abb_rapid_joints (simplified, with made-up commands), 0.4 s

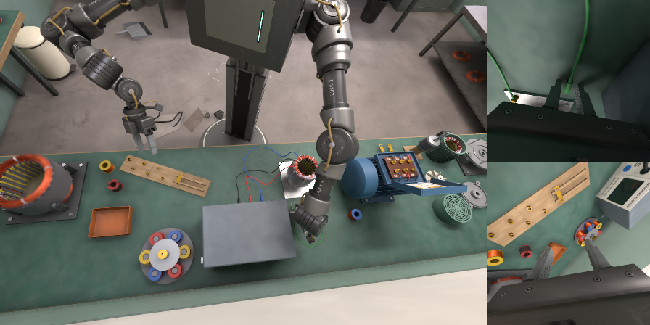R joints 62 46 -71 122 -62 -38 158, 531 -182 219, 52 34 -79, 8 90 44, 60. L joints 71 27 -127 37 -64 37 -51, 501 423 15, -34 -15 -93, 39 -92 0, 27. Torso joints 819. Base. Camera 781 205 946, -41 -6 -91, -32 94 9
T_ROB_R: MoveAbsJ [62.0,45.9,-71.4,121.6,-61.9,-38.4,158.1], v10, fine, tool0;
T_ROB_R: g_MoveTo 60.2;
T_ROB_L: MoveAbsJ [71.3,27.0,-126.8,37.4,-64.4,37.1,-50.9], v10, fine, tool0;
T_ROB_L: g_MoveTo 26.6;
Set_torso [818.7];
Set_base [0.0,0.0,0.0];

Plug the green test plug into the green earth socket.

T_ROB_L: MoveAbsJ [71.3,27.0,-126.9,37.4,-64.4,37.2,-50.9], v10, fine, tool0;
T_ROB_L: g_MoveTo 2.6;
